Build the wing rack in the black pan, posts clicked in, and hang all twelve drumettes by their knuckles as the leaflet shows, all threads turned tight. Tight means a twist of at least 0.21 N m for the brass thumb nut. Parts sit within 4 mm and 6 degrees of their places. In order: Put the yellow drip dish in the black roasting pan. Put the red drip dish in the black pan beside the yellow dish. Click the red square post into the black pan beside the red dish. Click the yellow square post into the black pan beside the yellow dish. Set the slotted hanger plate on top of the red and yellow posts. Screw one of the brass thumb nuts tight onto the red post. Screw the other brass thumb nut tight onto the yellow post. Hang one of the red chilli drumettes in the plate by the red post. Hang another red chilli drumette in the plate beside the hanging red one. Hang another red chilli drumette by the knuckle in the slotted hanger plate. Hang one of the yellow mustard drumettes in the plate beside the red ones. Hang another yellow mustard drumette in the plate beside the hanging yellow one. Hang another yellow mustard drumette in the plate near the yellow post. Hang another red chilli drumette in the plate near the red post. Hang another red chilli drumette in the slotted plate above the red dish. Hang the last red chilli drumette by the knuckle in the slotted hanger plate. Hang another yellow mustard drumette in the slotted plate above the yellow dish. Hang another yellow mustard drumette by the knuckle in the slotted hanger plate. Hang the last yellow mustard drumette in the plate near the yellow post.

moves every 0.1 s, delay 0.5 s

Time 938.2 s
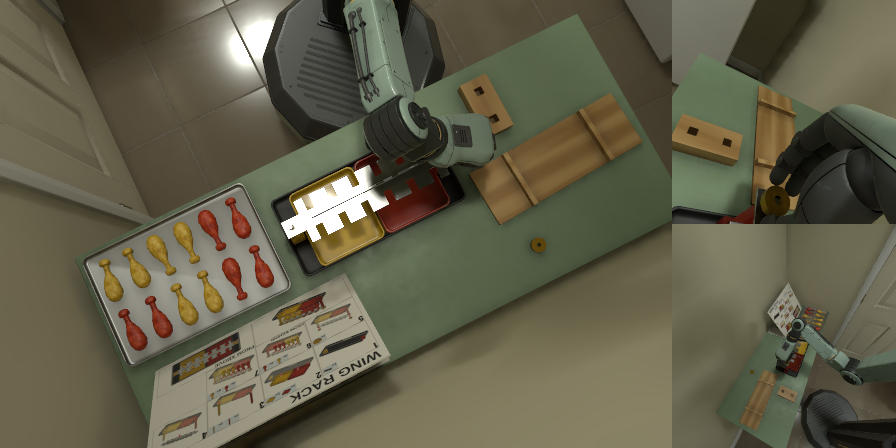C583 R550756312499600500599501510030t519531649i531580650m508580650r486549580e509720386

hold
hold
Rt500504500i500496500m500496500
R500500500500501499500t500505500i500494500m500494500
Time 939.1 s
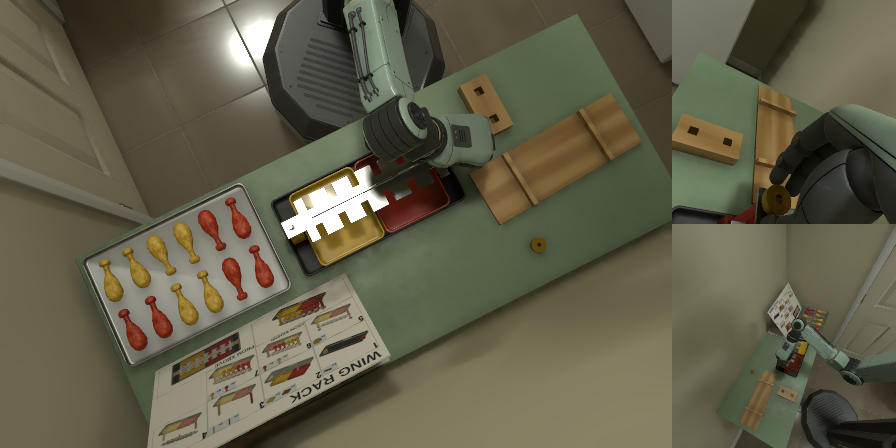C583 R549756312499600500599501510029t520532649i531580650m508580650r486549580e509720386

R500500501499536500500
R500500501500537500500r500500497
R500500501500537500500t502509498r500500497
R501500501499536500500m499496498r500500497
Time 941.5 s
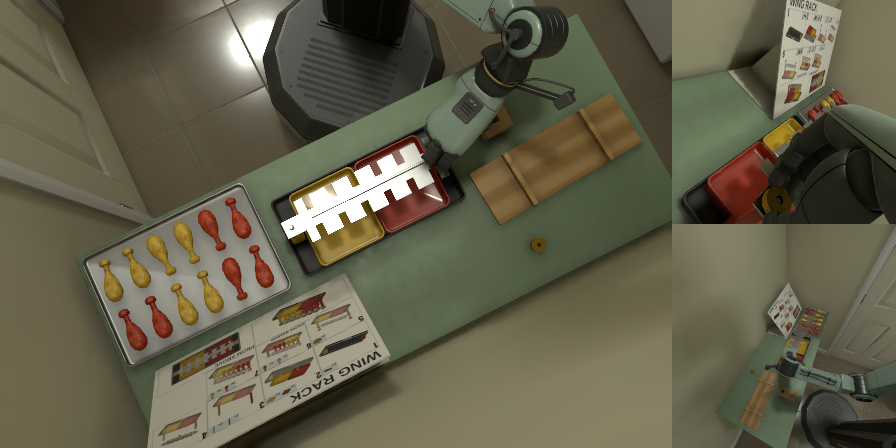C583 R550757313500600499427500431021t519535648i531576650m508575649r486551568e517723402

R499500500500469500500t500499500i500501500m500501500
R499500500500464499500t500499500m500501500
R500500500500464499500t500498500i500502500m500503500
R500500500500466500500
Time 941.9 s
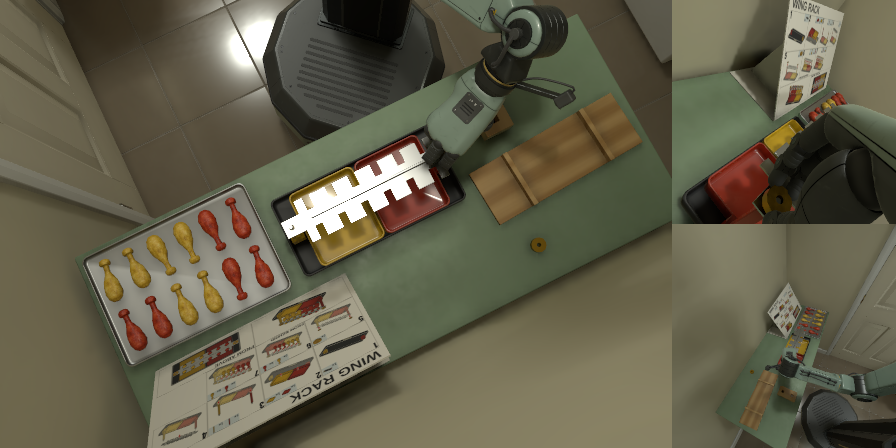C583 R550757313500600500430499428022t519535648i531577650m508576650r486552568e516723402

R499500500500468500500i500502500r500500501
R499500500499470499500r500499506
R499501500499470499500r500498507
R499500500500470500500r500498508
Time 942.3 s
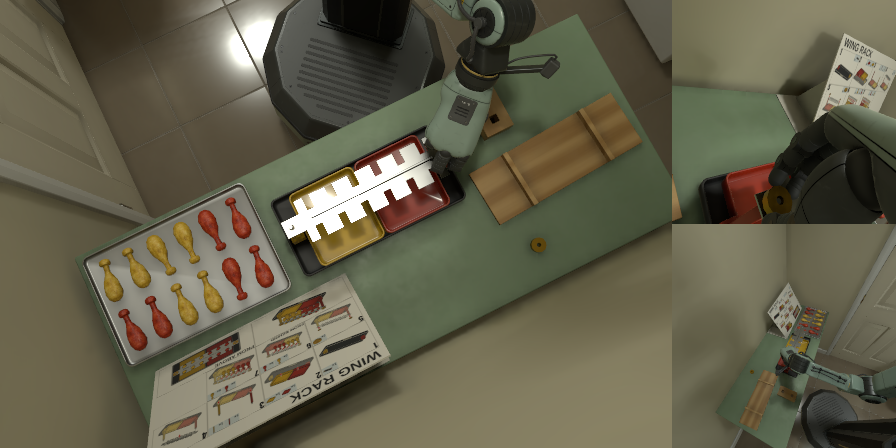C583 R550757313500600500468500405025t519533649i531578650m508577650r486551568e509725411

R499500500500470500500m501501500r500499506
R499500499500469500500
R499500499500468500500r500500502
R499500499501466500500
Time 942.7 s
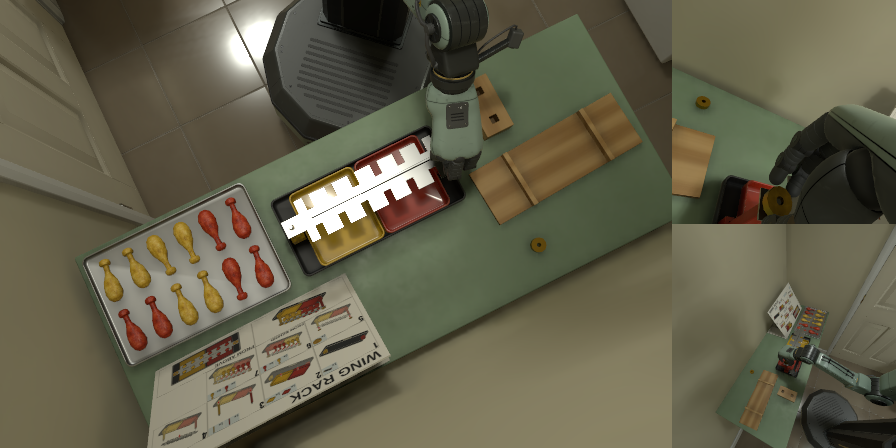C583 R550757313500600500517500402029t519532649i531580650m508580650r486550570e505725416

R500500499501464500500
R500500499500463500500
R500500499500462500500
R500500500501464500500
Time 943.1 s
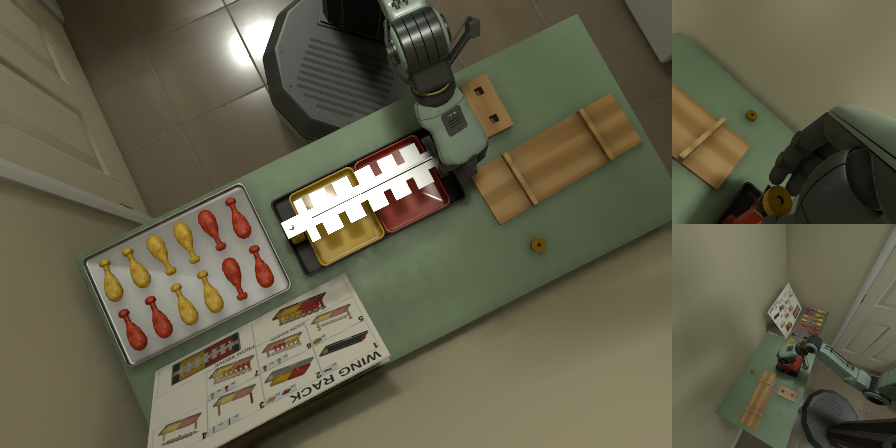C583 R549756313500600500560500420030t519532649i531581650m508581650r486548578e505725413

R500500500501469501500
R500500500501477501500
R500500500501489500500
R500500500501497500500
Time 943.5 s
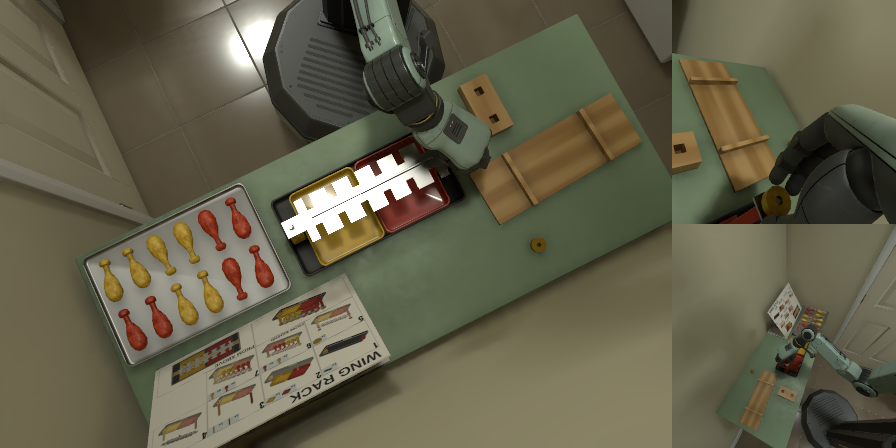C583 R549757312500600499593500462030t519532649i531581650m509581650r486548579e507724401

hold
hold
R499501501500501500500t501503500i500495500m500497500
R499501501500502501500t501505500i500494500m500495500
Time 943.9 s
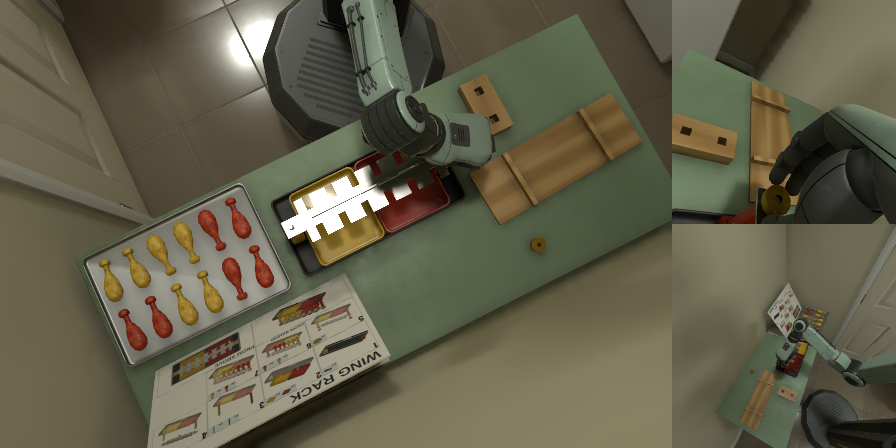C583 R549756312500600499600500508030t519532649i531581650m509581650r486548579e508721387

R500500500500504501500i499493500m500495500
R500499500500507500500t500504500i499499499m500498500
R499500500500516500500t500503499i499496499m500499499
R499500500500524500500t501507498i499495498m499497498r500501498
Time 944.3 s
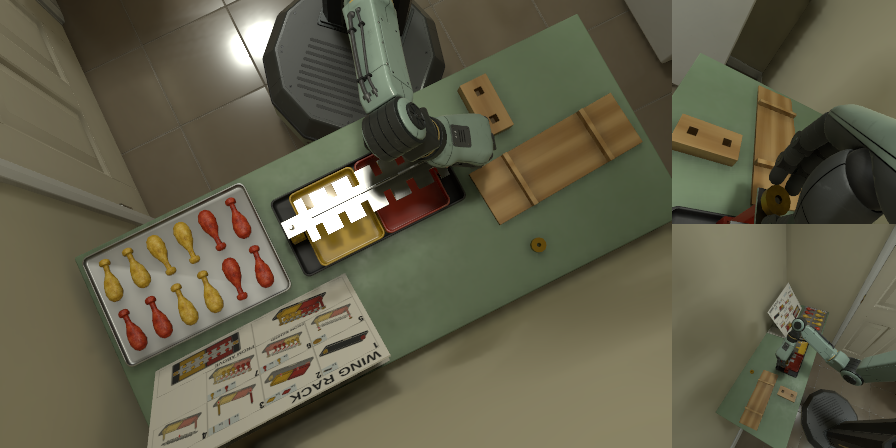C583 R549756312500600500599500511030t519532649i531581650m509581650r486548579e508720386

R500500500500531500500t501508497i499493498m499496498r500500496
R500500501499535500500t501509498i499492498
R500499501499537500500t501509498m500496499r500500497
R500499501499537500500r500500497
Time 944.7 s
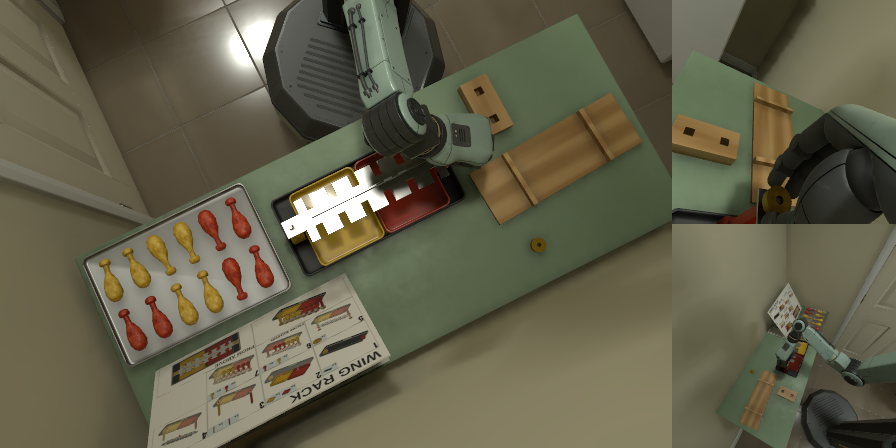C583 R549757312500600500600500504024t519534649i531577651m509577650r486548579e508721388

R500500500499535500500r500501497
R500500501499533500500r500501497
R500500501500532500500r500501497
R500500500500531500500
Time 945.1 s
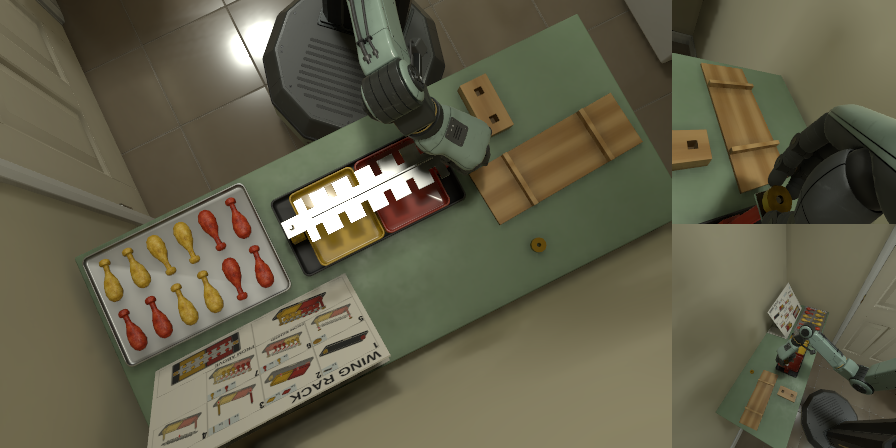C583 R549757313499600501592501460022t519535648i531577650m508577649r486548576e507724401

R500500501499530500500r500501497
R501499501499530500500
R501500500500531500500
R501500500500532500500r500501499
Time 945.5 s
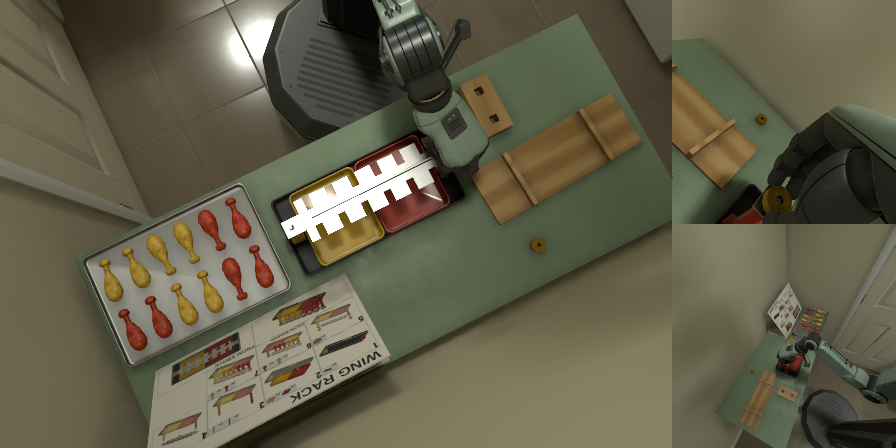C583 R549757313500600500558501419022t519535648i531576650m508576650r486549572e505725413

R501500500500533500500
R501500500501535500500
R501500500501536500500
R501500500500535501500
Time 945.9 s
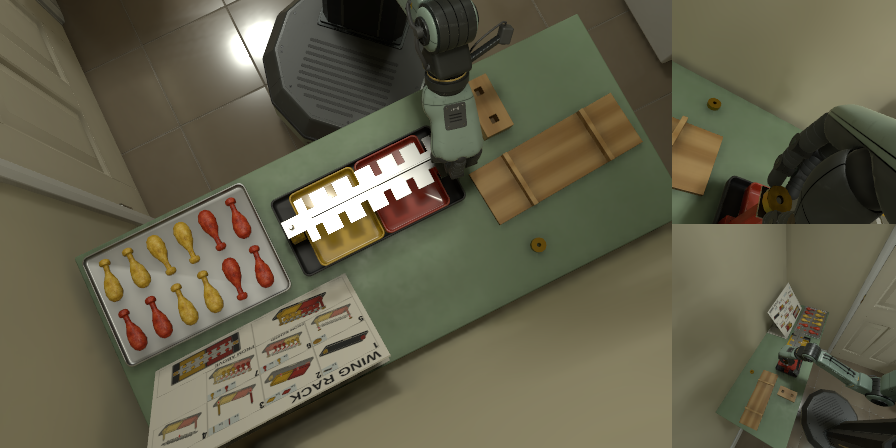C583 R549757313500600500515500401022t519535648i531576650m508577650r486550569e505725416

R501500500501531501500
R501499500501521500500
hold
hold
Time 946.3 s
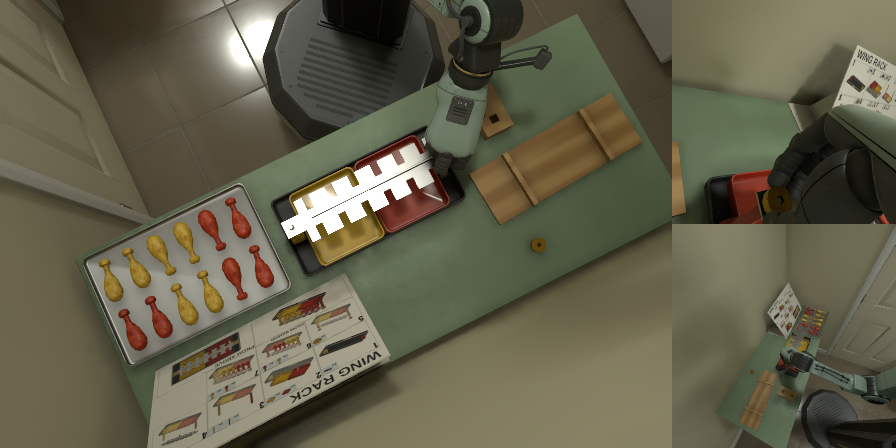C583 R550757313501600500465500406022t518535648i531576650m508577650r486551568e509725411

Rt503509498
R500500500501498500500t502504499i499497499m500498499
R500500500501495500500t499500500i499500500m500501500
R500500500500486500500t500499500i500501500
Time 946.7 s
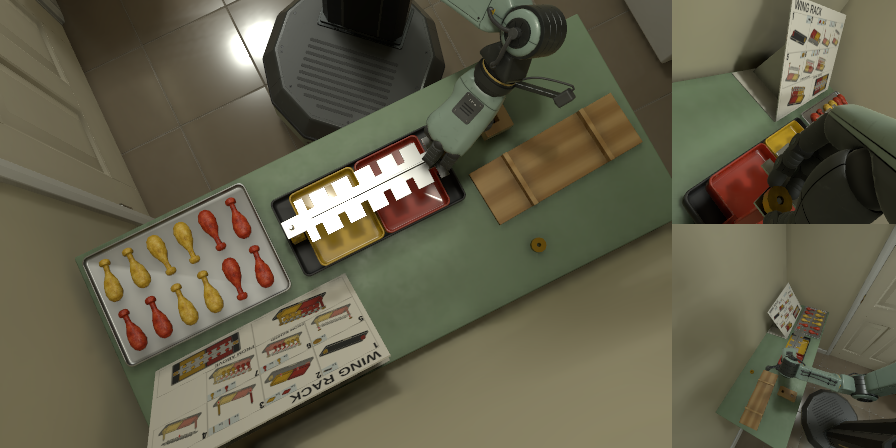C583 R550757313500600499428499430022t518535648i531576650m508577650r486551568e516723402

R499500501500476500500m500501500
R499500501500469500500t500499500i500501500m500501500
R499500500500465500500t500498500i500502500m500502500
R499500500500464499500t500497500i500503500m500503500
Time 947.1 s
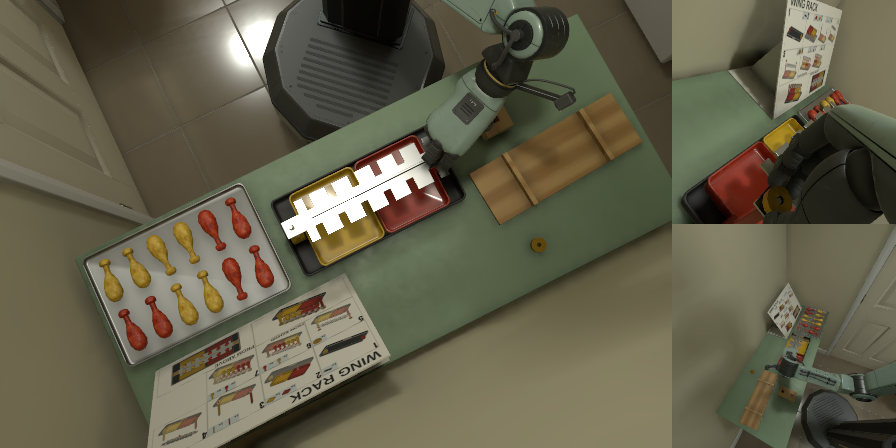C583 R550757313500600500428500430022t518535648i531576650m508577650r486551568e517723402

R499500500500466499500m500502500
R499500500499468499500t500499500i500502500r500499504
R499500500499469499500t501500500r500499506
R499500500500470500500r500499506
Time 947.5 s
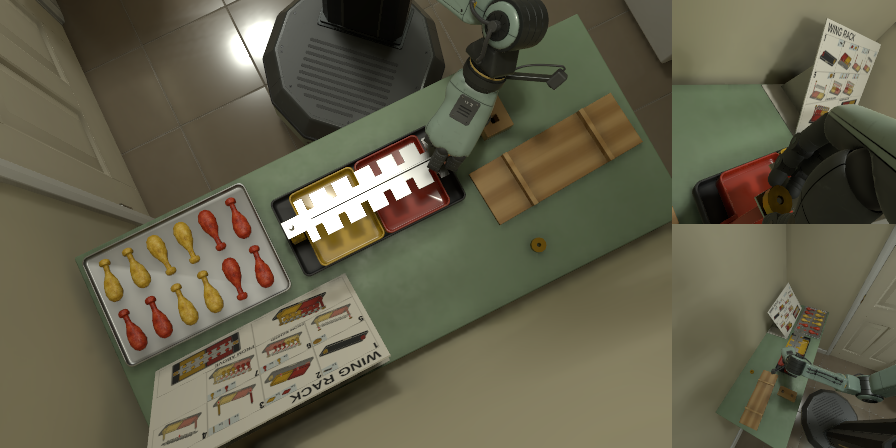C583 R550757313499600501455500411025t518534649i531578651m508578650r486551568e511725408

R499500500500470500500r500499506
R500500499500470499500r500499505
R500500499500469499500r500499504
R499500499500468500500r500499503
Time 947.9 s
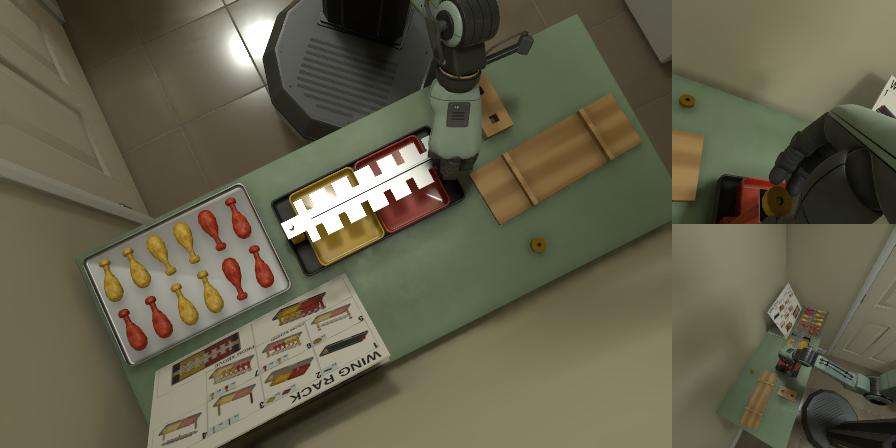C583 R550757313500600500505501400031t518531649i531581651m508581650r486551569e505725415

R499500500500466500500i499499499
R499500499500464500500
R500500499501463500500
R500500499501462501500
